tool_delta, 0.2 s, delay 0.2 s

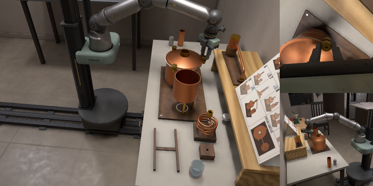R 372 707 1109, -1 100 0, 57 1 -82, 27. Base. Camera 1596, 1 67 75, 100 -1 0

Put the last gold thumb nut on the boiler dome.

R500500504500500507494
